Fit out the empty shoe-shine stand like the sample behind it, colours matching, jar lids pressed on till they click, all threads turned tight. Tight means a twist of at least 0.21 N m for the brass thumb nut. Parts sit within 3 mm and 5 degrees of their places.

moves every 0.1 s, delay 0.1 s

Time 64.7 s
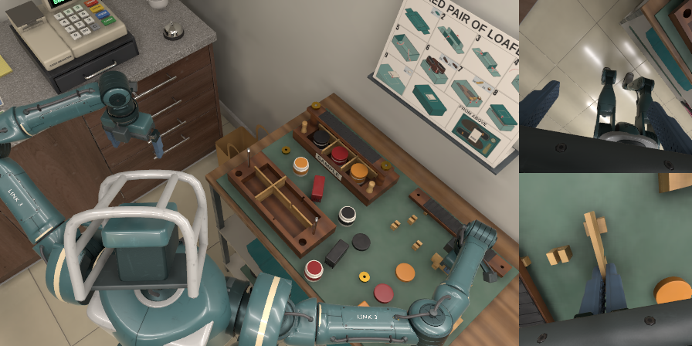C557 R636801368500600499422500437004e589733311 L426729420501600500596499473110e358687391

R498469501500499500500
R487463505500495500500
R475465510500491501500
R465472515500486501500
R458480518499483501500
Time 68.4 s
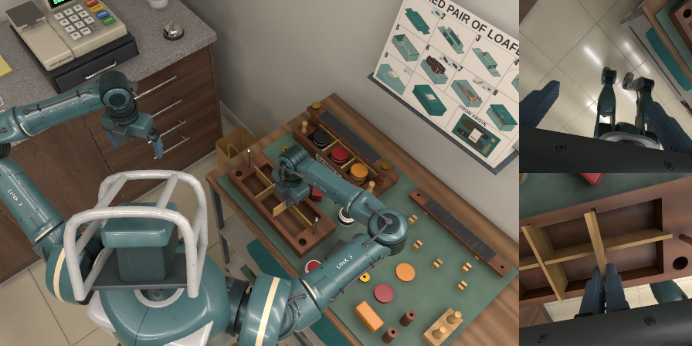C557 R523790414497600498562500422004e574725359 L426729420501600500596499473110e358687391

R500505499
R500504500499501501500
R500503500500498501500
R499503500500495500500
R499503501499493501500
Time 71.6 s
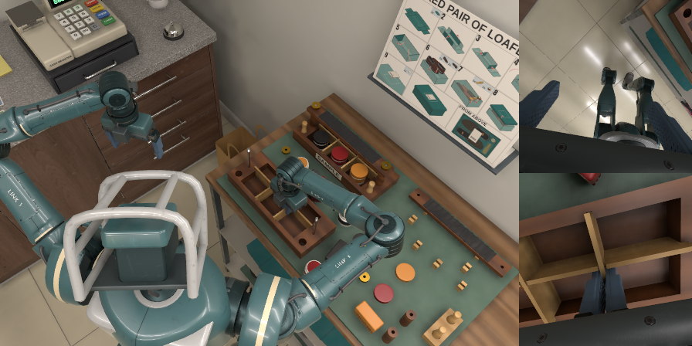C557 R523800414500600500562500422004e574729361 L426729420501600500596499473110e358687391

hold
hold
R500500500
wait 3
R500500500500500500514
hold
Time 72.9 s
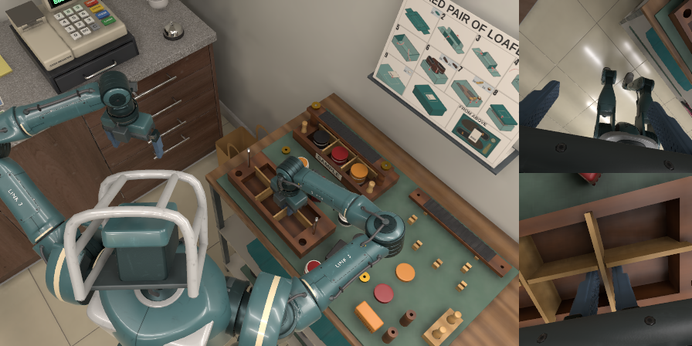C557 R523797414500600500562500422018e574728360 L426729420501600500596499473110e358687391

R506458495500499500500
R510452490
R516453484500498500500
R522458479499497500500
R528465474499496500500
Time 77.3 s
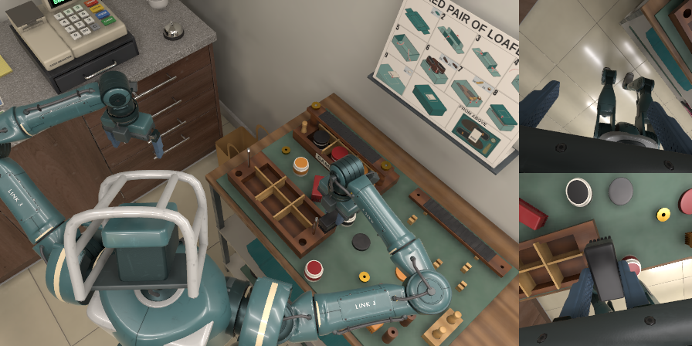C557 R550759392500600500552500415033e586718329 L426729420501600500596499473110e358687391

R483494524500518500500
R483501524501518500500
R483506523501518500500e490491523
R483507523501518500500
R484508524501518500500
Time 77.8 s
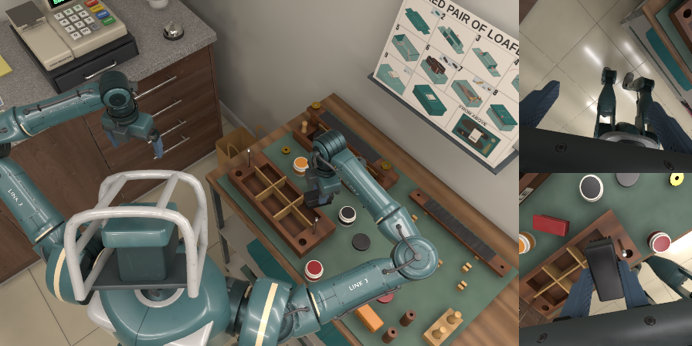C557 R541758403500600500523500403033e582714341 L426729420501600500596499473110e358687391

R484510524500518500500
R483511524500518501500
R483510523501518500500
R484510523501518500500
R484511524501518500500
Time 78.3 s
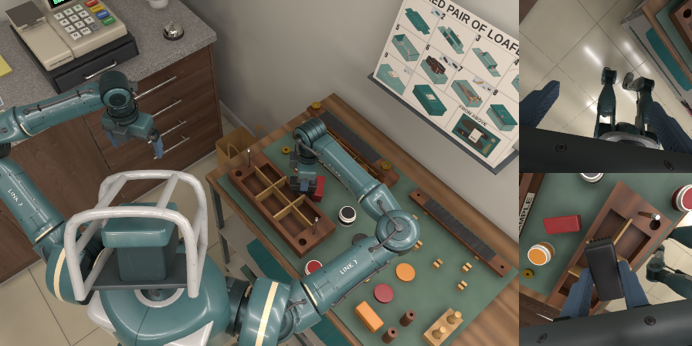C557 R531763418500600500485500401033e573713357 L426729420501600500596499473110e358687391

R483512524501518500500
R483511523501517500500
R483510523501517500500
R483511523500518500500
R483511524500518500500
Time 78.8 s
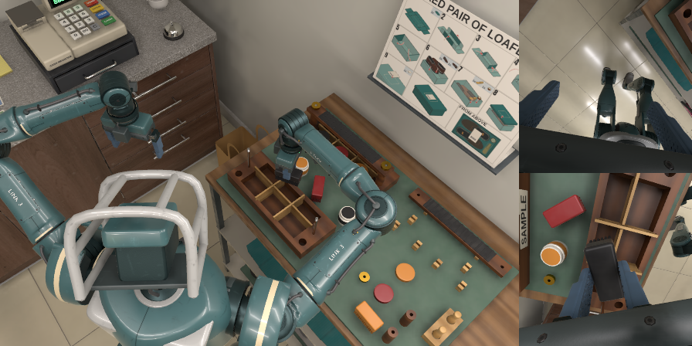C557 R523769429500600501456501410033e565714367 L426729420501600500596499473110e358687391

R484511524501518501500
R484512523501518501500e479504518
R484515522501517500500e477504518
R486519519501514500500
R491521513500510500500
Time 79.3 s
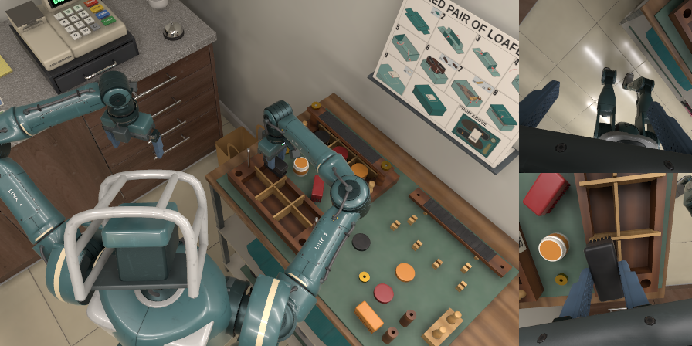C557 R513777443500600501426501432033e551718379 L426729420501600500596499473110e358687391

R496514507500505500500
hold
hold
hold
R499508499500501500500
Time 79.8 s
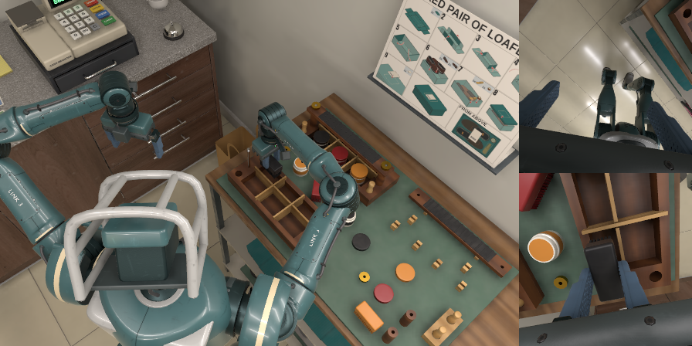C557 R511782446500600501422501438033e549720381 L426729420501600500596499473110e358687391

R499517498500502500500
R499520498
R500519499
R500518500
R500516500
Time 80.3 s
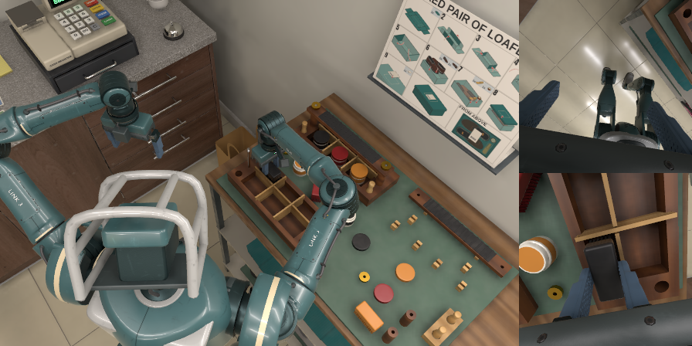C557 R510791445500600501421500439033e550723381 L426729420501600500596499473110e358687391

R500510501
R500504500
hold
R500500500
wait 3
R500500500500500500510
R500500500500500500506
hold
hold
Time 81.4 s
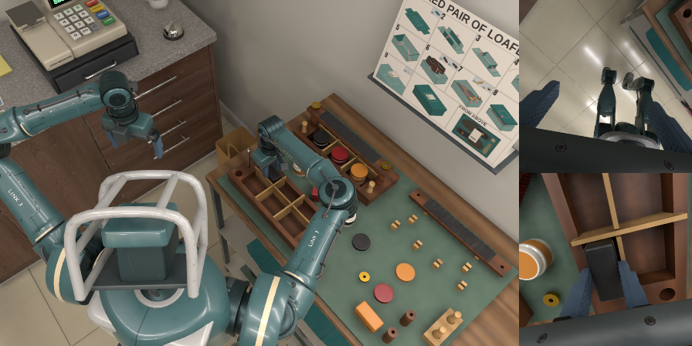C557 R510795445500600501421500439033e549726382 L426729420501600500596499473110e358687391

hold
hold
R500498500
R500487500
R502474499500502500513
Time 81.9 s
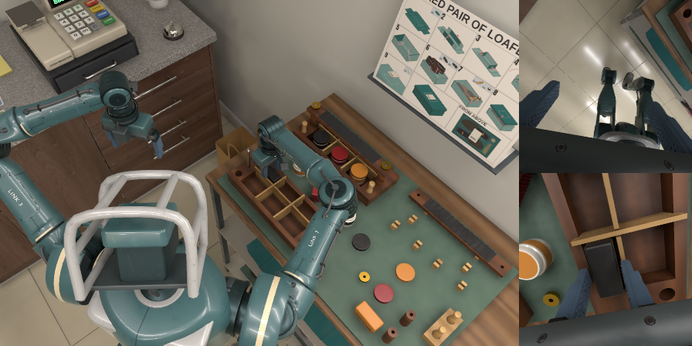C557 R510794445500600501421500439039e550725382 L426729420501600500596499473110e358687391

R510474497500507500500
R520483495499513500500
R525494493499516500500
R526500493500517500500
R526502493500517500500
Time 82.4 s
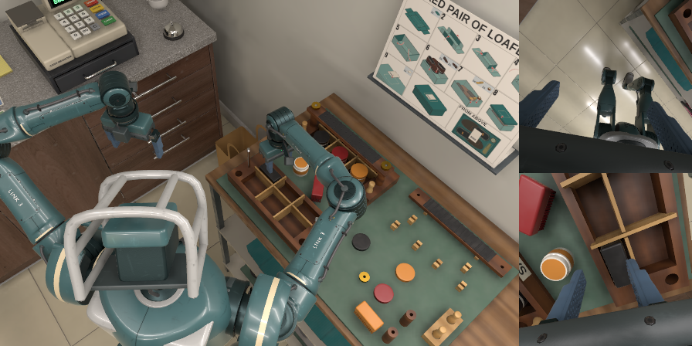C557 R518784443500600500412500453052e554721378 L426729420501600500596499473110e358687391

R526502493500517500500
R526503493500517500500
R526503493500517500500e513497488
R527503493500517500500
R526503494500517500500
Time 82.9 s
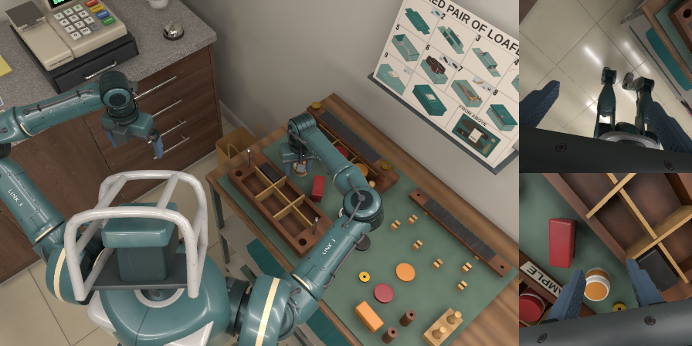C557 R532786440500600500401500484052e563720371 L426729420501600500596499473110e358687391

R526505493499517500500
R526506493499517500500
R522505494500514499500
R518505496500511499500
R510503498500507500500
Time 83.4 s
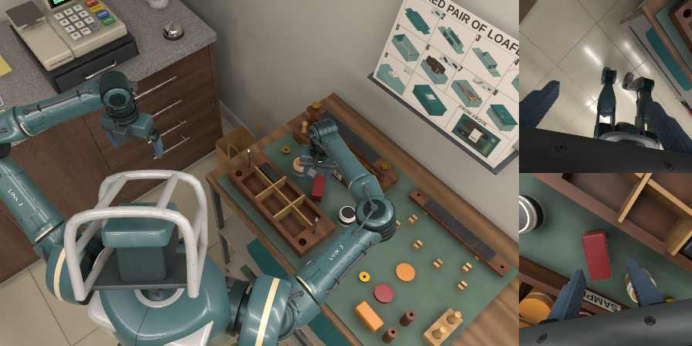C557 R546788436500600500401500516052e569721366 L426729420501600500596499473110e358687391

hold
hold
hold
hold
R499511499500499500500
R498522498
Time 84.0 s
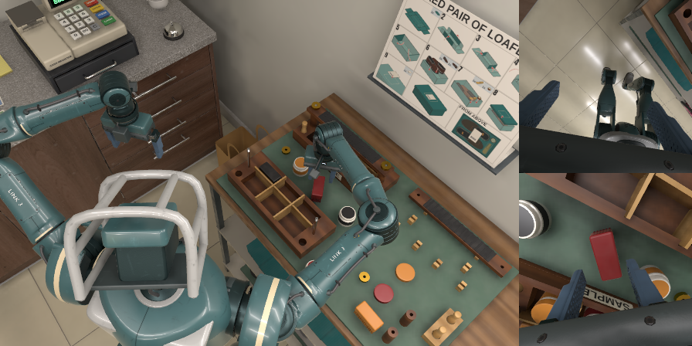C557 R549789436500600500402500522052e570722365 L426729420501600500596499473110e358687391

R498525498
R499520499
R499511500
R500503500
R500500500
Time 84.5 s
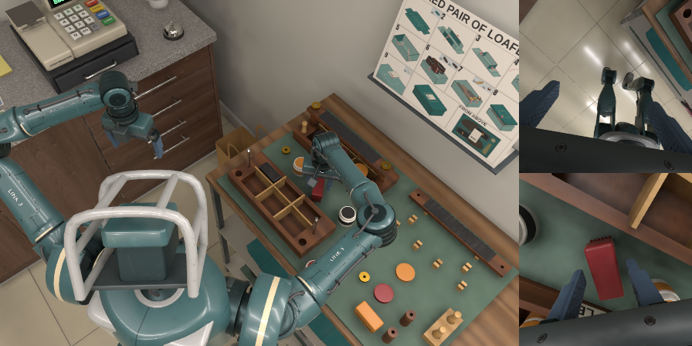C557 R548799435500600499402500521052e570726365 L426729420501600500596499473110e358687391

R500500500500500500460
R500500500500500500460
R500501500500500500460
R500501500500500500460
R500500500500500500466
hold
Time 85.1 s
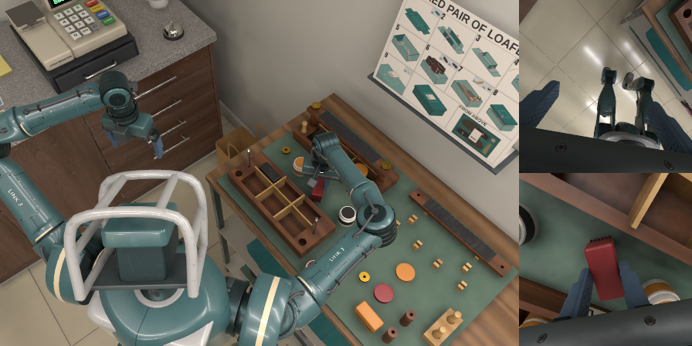C557 R548799435500600499402500521033e570726365 L426729420501600500596499473110e358687391

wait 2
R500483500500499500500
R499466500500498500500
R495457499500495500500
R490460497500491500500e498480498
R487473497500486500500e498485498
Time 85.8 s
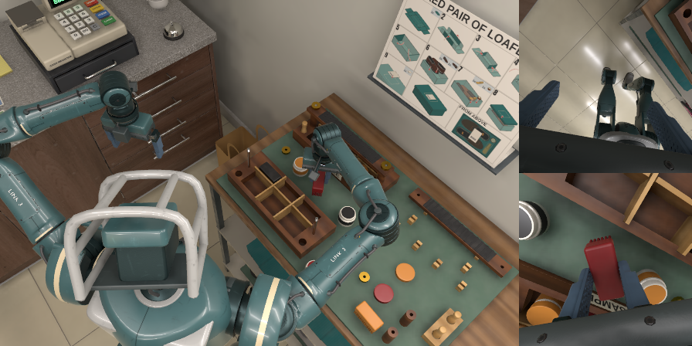C557 R546785435500600500401500515034e570719364 L426729420501600500596499473110e358687391

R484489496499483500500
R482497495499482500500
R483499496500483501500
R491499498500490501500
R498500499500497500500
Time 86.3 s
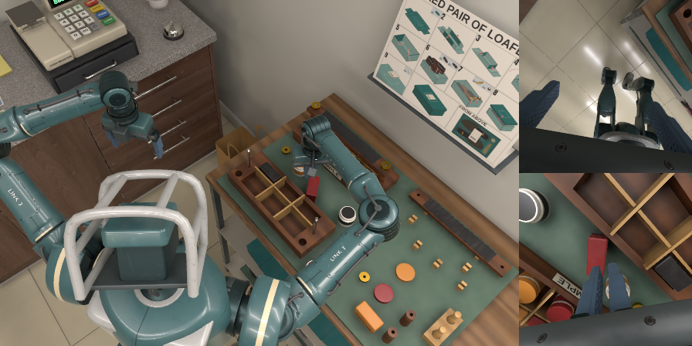C557 R538780432500600500401500485000e569717364 L426729420501600500596499473110e358687391

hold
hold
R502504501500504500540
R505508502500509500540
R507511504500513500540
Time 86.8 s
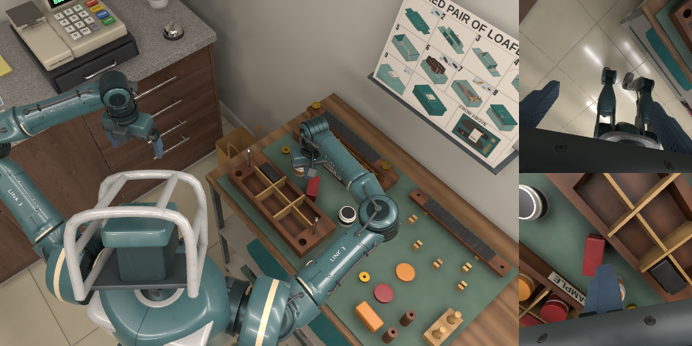C557 R538780432500600500401500486000e569717364 L426729420501600500596499473110e358687391

R508512504500515500540
R508513504500516500536
R509513504500516500500
R507511503500513500500
R505508502501510500500
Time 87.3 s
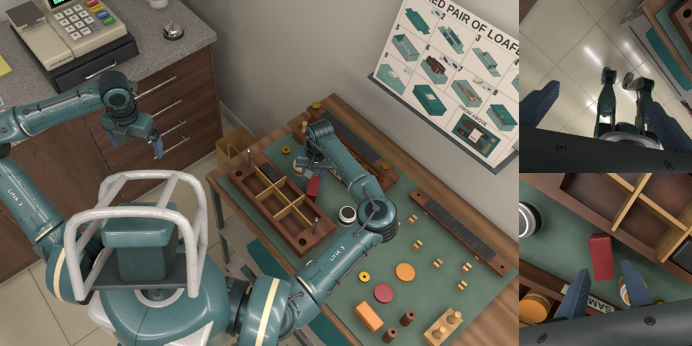C557 R543787435500600499401500514044e569720365 L426729420501600500596499473110e358687391

R503504501
R501501500500502500500
hold
hold
R500510501
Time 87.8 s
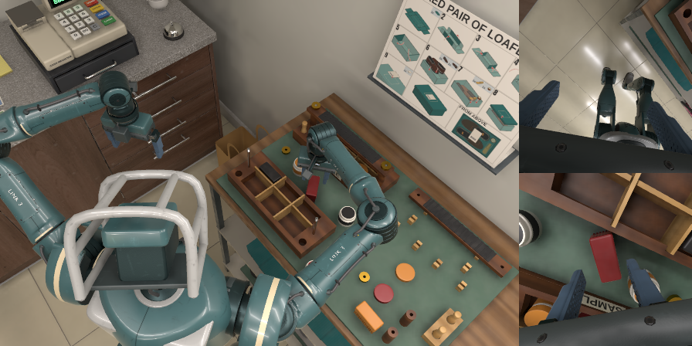C557 R544789435500600500403500524053e569722365 L426729420501600500596499473110e358687391

R500520502
R500523501
R500519500
R500511500
hold
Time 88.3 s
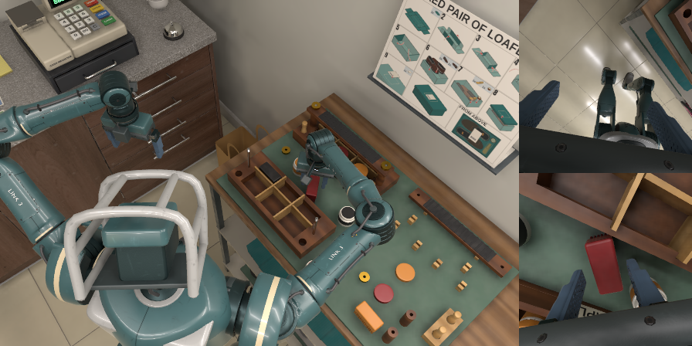C557 R544799435500600500403500524053e569726367 L426729420501600500596499473110e358687391

hold
R500500500500500499460
R500500500500500499460
R500500500500500500460
R500500500500500500461
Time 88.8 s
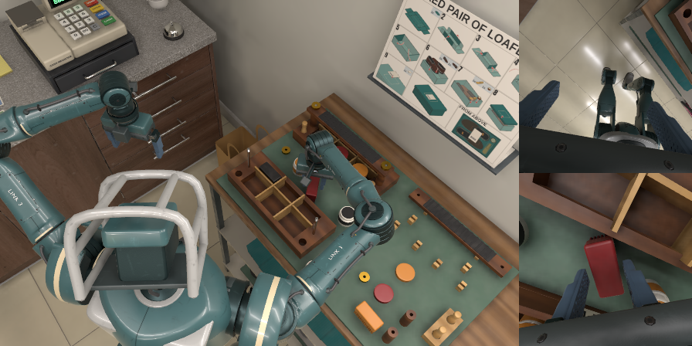C557 R544799436501600500403501524039e568726367 L426729420501600500596499473110e358687391

hold
hold
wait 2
R500484500
R499466500
R498454499500499501500
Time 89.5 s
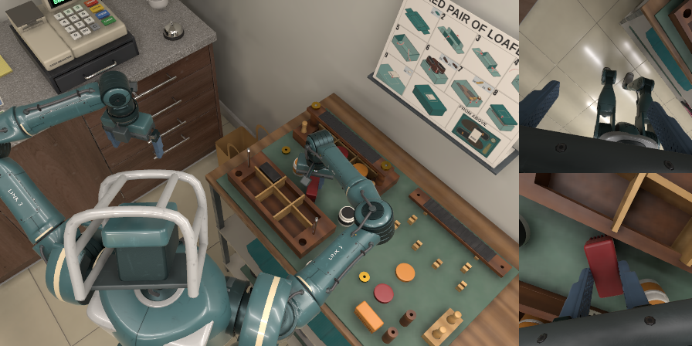C557 R544796436501600500403501524033e568725366 L426729420501600500596499473110e358687391

R497453498500497501500e499478496
R493467498500490500500e497481498
R488485496499484500500e498492499
R486496495499482500500
R487499496500482500500
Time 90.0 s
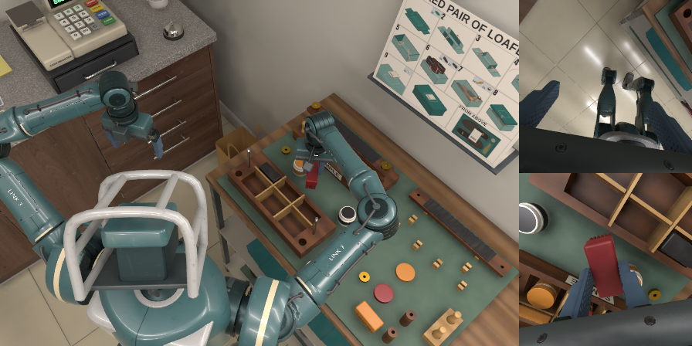C557 R541777434500600500400500510033e568716365 L426729420501600500596499473110e358687391

R486500496500482500500
R486500495500482500500
R486500495500482500500
R486500495500482500500
R486500495500482500500
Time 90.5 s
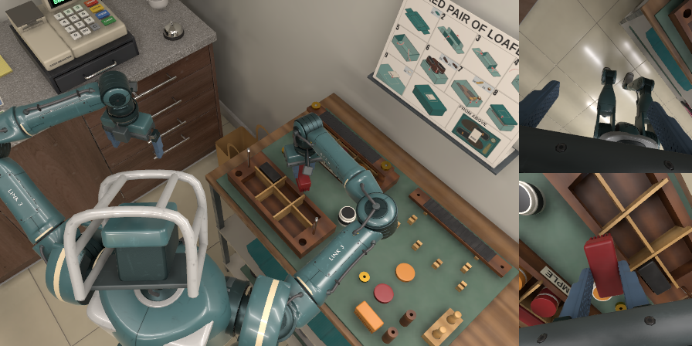C557 R533777432500600500403500475033e568716365 L426729420501600500596499473110e358687391

R486500496500482500500
R486500496500482500500
R487502495500482500500
R490510496500487500500
R494517498500492500500
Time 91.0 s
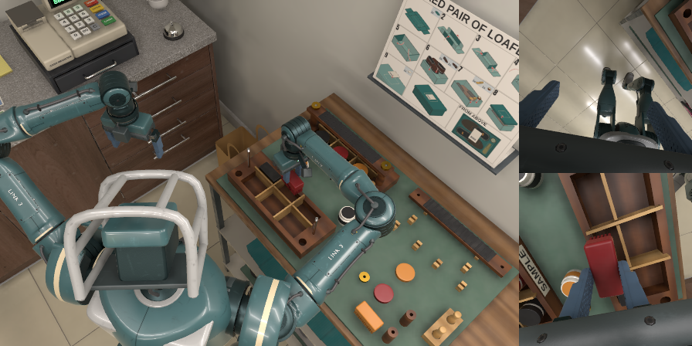C557 R525778429501600500419501441033e567717367 L426729420501600500596499473110e358687391

R498513500
hold
R500500500
hold
R500501500
R500508500
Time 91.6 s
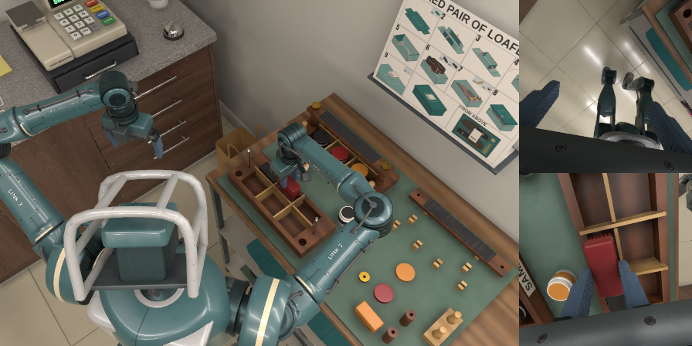C557 R524782429501600500422501438033e567719367 L426729420501600500596499473110e358687391

R501516500501500500500
R501520500e501505500
R500519500
R499517500
R500516500
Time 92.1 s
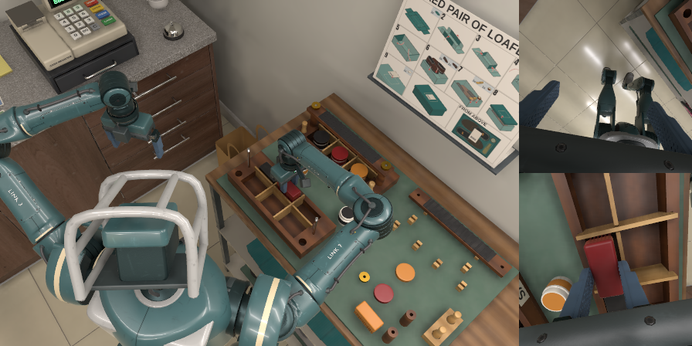C557 R524790429500600501422501438033e567721368 L426729420501600500596499473110e358687391

R501510500
R500503500
R500501500
hold
hold
R500501500500500500510
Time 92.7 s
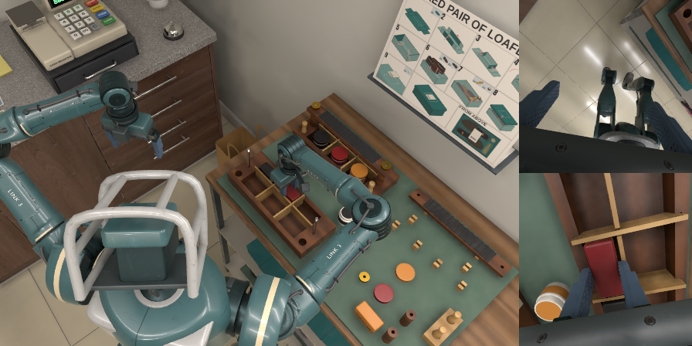C557 R524794429500600501422501438033e567723368 L426729420501600500596499473110e358687391

R500501500500500500506
hold
hold
R501492500
R501476498
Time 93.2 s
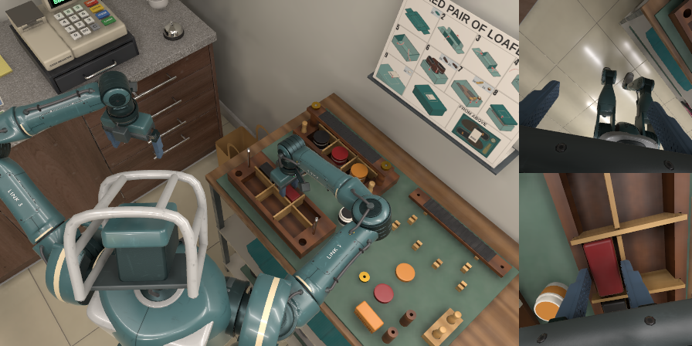C557 R524794428500600501422501438039e567723368 L426729420501600500596499473110e358687391

R505464490500500500513
R512463476
R518467465
R521471459500501500500
R522474457
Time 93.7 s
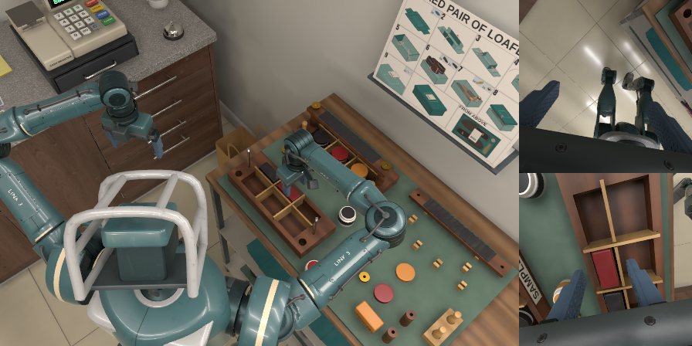C557 R530776417500600501422501438052e576716354 L426729420501600500596499473110e358687391

R523475456499501500500
R523480455e519499453
R524488454499501500500e517504451
R524499453e515512449
R524510453499501500500
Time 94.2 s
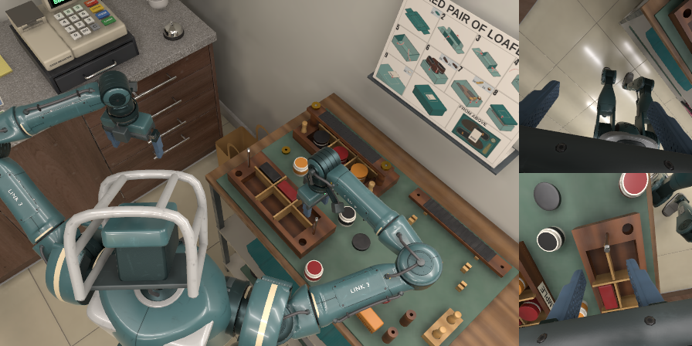C557 R543766393501600502421501439052e586717327 L426729420501600500596499473110e358687391

R525516453
R525518453499501500500
R524519453
R523520454499501500500
R523520454
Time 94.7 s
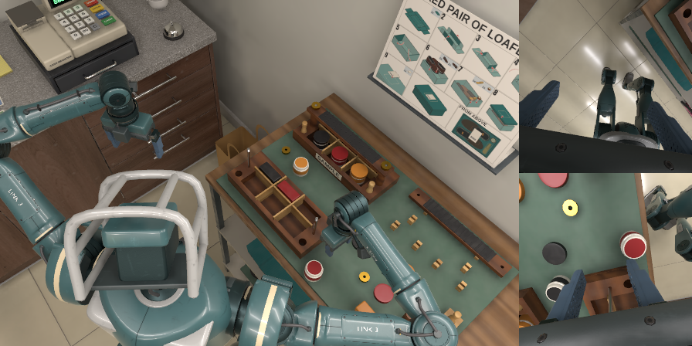C557 R555774370500600501420501440052e588730302 L426729420501600500596499473110e358687391

R524519454499501500500
R524519454e471530446
R523519454499501500500e467519449
R521518458e467502455
R519515464499501500500
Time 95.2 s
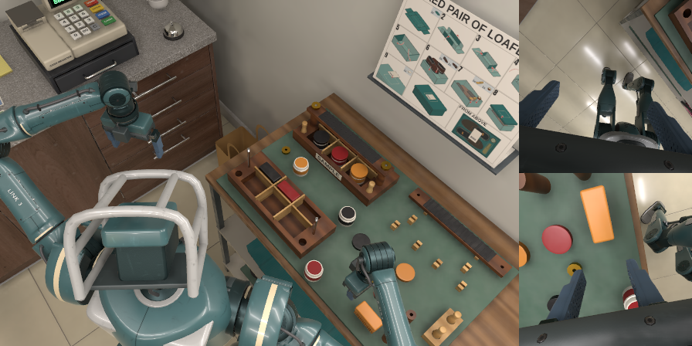C557 R568785345500600501419500442052e574745271 L426729420501600500596499473110e358687391

R513510477
R505505490
R501501498
hold
hold
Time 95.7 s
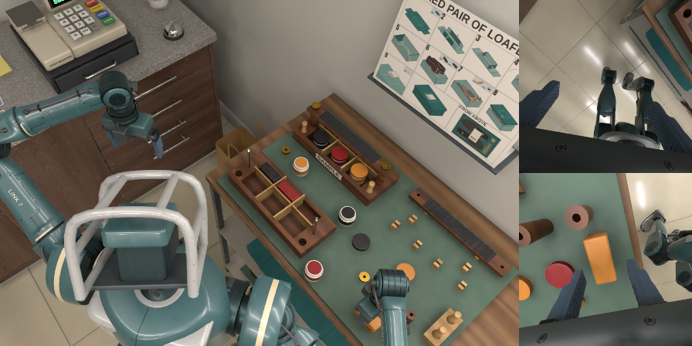C557 R574789334500600500418500442052e565745260 L426729420501600500596499473110e358687391

R502509503
R505519504
R504521503
R501517501
R500510500
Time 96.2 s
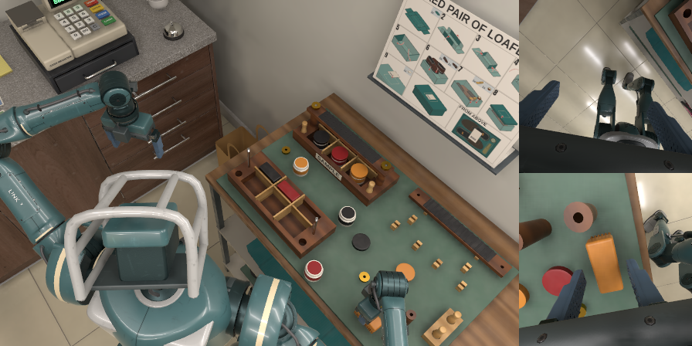C557 R575797335500600500418500442052e566744260 L426729420501600500596499473110e358687391

hold
hold
R500499500500500500460
R500500500500500500460
R500501500500500500460
R500500500500500500460
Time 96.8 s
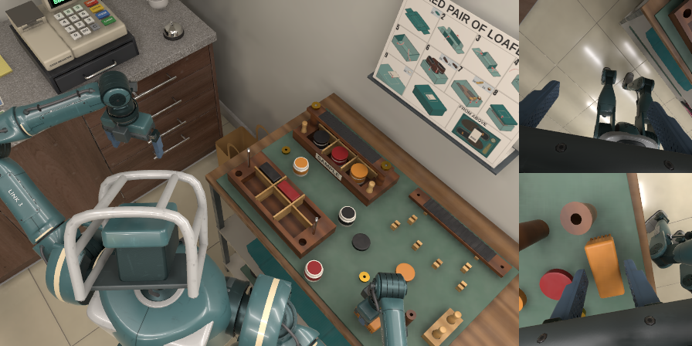C557 R575798335500600500418500442042e566743260 L426729420501600500596499473110e358687391

R500500500500500500466
hold
hold
hold
R498484505e504503505
R495469511e510503512
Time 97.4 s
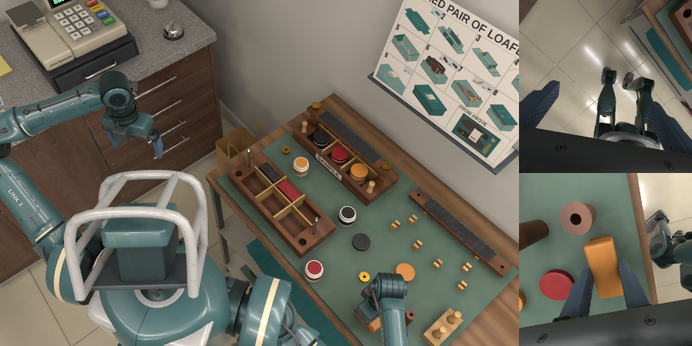C557 R575796336500600500418500442033e567744261 L426729420501600500596499473110e358687391

R490463521e520497522
R486463530500499500500e528492535
R483466537
R481470540
R480472540500499500500
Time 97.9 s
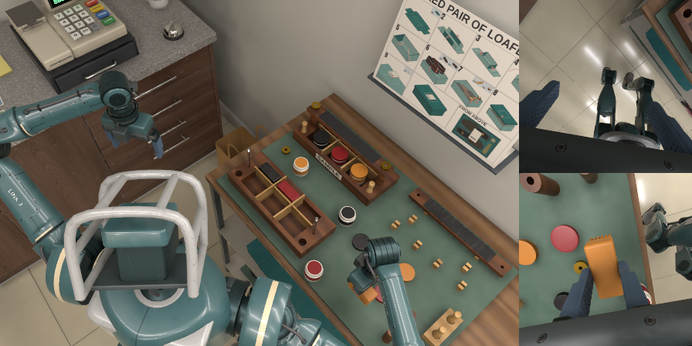C557 R568778350500600500419500442033e578741275 L426729420501600500596499473110e358687391

R480472541
R480473542
R480474542500499501500
R479476542
R479477543501499500500e500477553
